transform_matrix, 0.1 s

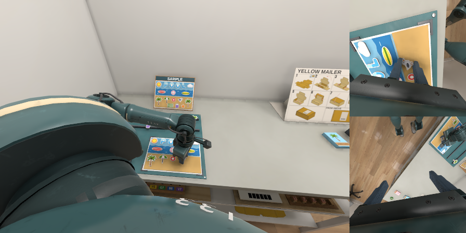R 408 -85 505, 0 0 -100, 0 100 0, 110. L 337 251 16, 0 -1 -100, -96 -26 0, 29. Base. Head 45 42. Camera 88 59 547, 53 52 -67, 71 -71 0
right matrix: -1.000 0.000 0.000 0.408 0.000 1.000 0.000 -0.085 0.000 0.000 -1.000 0.505; gripper: 0.110
left matrix: 0.263 -0.965 0.001 0.337 -0.965 -0.263 -0.005 0.251 0.005 0.001 -1.000 0.016; gripper: 0.029
base: 0.000 0.000 0.000
head: 0.785 0.735

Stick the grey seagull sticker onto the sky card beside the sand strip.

left matrix: 0.263 -0.965 0.001 0.337 -0.965 -0.263 -0.005 0.251 0.005 0.000 -1.000 0.016; gripper: 0.033
